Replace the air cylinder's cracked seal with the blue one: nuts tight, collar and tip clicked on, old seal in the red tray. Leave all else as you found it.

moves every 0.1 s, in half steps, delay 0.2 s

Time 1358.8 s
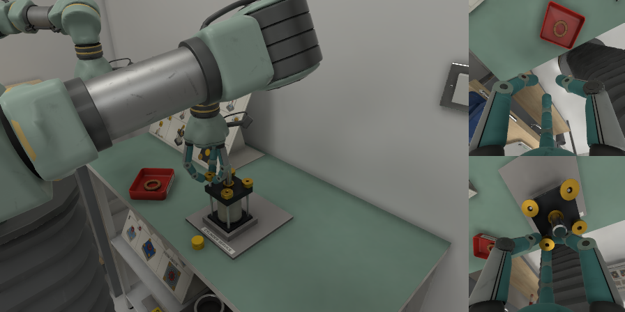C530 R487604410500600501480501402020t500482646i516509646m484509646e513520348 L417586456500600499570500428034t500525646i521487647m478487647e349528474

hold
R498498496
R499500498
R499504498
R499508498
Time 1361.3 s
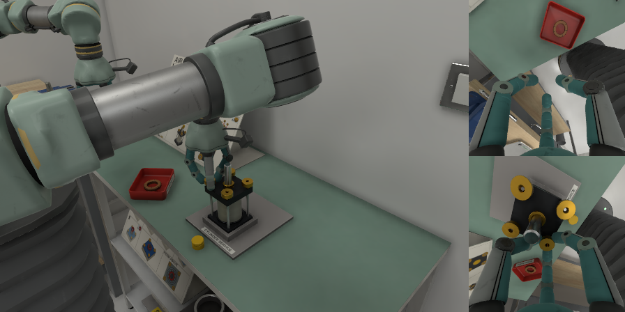C530 R486607410500600500419500442021t500482646i517508646m485510646e514526349 L417586456500600499570500428034t500525646i521487647m478487647e349528474

hold
Rt500507497i490495496m508492495
Rt500502499i497498499m503498499
R501494497t500499500i501500500m500501500
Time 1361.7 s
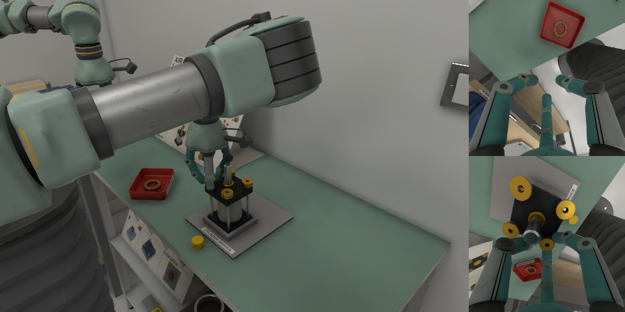C530 R486607410500600500419500442021t500482646i516509646m484509646e514526349 L417586456500600499570500428034t500525646i521487647m478487647e349528474

R500480496t500498500i502500500m499501500
R500468496t500497500i502501500m498501500
R500470496t500498500
R498482496
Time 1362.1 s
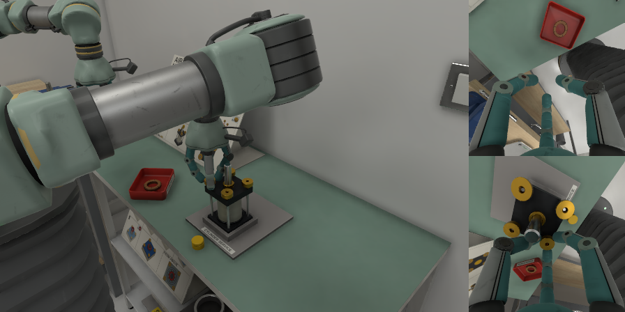C530 R487605410500600500419500442025t500480646i518510646m482511647e514524348 L417586456500600499570500428034t500525646i521487647m478487647e349528474

Rt500499500i501501500m498501500
Ri501501500
Rt500499500
R501498497500494500500t500503500i497499500m503497500
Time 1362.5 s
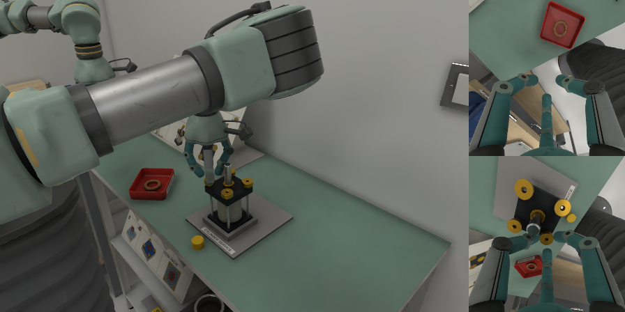C530 R486603410500600500419500442029t500478646i519511646m481512646e513523348 L417586456500600499570500428034t500525646i521487647m478487647e349528474

R501498497500466500500i496498500m504497500
R500498496502432499500t500504501
R498498496502408499500t500504501i496498500m504498500
R498496496501398502500t500504500i496498500m504498500
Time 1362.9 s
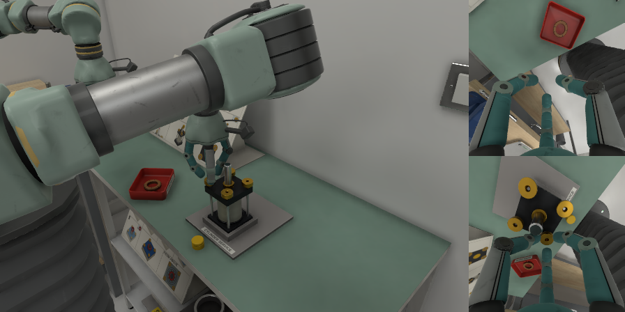C530 R487603410500600500431500428022t500481646i517509646m483510647e513522348 L417586456500600499570500428034t500525646i521487647m478487647e349528474

R499496498500398500500t500503498i496498498m505497498
R501498497500402500500t500511494i486492492m515491492
R501498497500432500500t500504499i495497498m505497498
R500498496t500510496i487493493m512493493
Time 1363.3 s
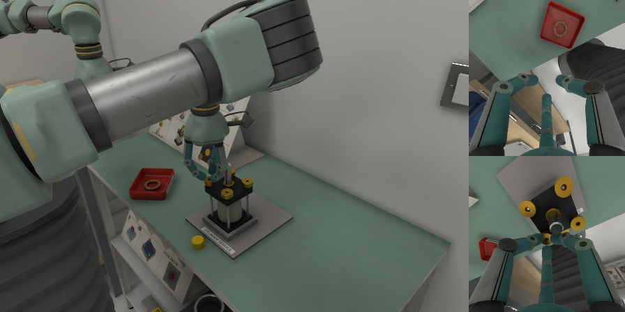C530 R486603410500600500485500401008t500487644i510506644m490506644e513520348 L417586456500600499570500428034t500525646i521487647m478487647e349528474

Rt500516491i481489486m519489485
Rt500495503i506504504m494504504
hold
R499500498t500492503i508505504m492506504
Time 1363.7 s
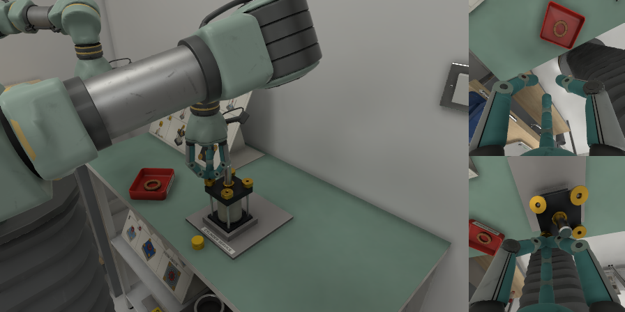C530 R487603410500600500500500400000t500492643i506503643m494503643e512520348 L417586456500600499570500428034t500525646i521487647m478487647e349528474

R499508498
R499516498500506500500
R501514497500542500500i501501500
R500510496500584500500
